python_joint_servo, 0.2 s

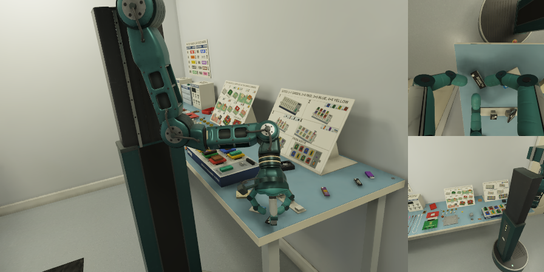R joints -55 2 89 -40 -91 -92, 314 216 18, -1 0 -100, -83 56 1, 35, tips 0 -26 137, 22 13 136, -22 13 137. Torso joints 833. Base. Camera 840 -207 509, -86 39 -32, 44 89 -11
arm.servo_j([-0.963, 0.039, 1.556, -0.692, -1.586, -1.597])
arm.gripper.move(0.035)
arm.move_thumb(0.000, -0.026, 0.137)
arm.move_index(0.022, 0.013, 0.136)
arm.move_middle(-0.022, 0.013, 0.137)
torso.move(0.833)
base.move(0.000, 0.000, 0.000)

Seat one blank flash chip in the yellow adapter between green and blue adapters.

arm.servo_j([-0.967, 0.039, 1.550, -0.694, -1.583, -1.588])
arm.gripper.move(0.036)
arm.move_index(0.023, 0.013, 0.136)
